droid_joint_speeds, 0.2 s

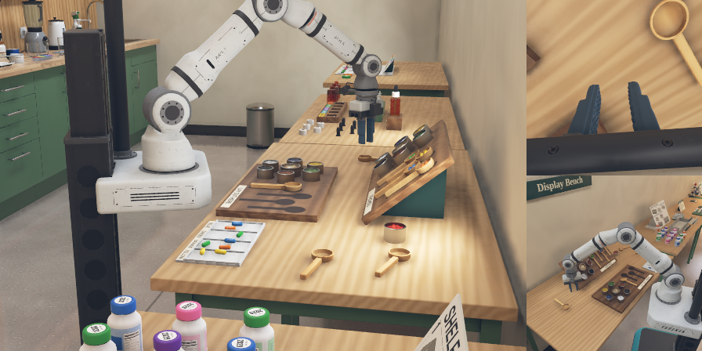R joints -14 41 84 -2 54 -111, 661 139 91, 1 -3 -100, 81 58 0, 28. Torso joints 474. Base. Camera 58 -1883 541, 13 96 -26, 99 -14 -1

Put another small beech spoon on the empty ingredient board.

[-0.09, 0.54, -1.00, 0.11, 0.47, -1.19, 0.74, 0.000, 0.000, 0.000, 0.00]
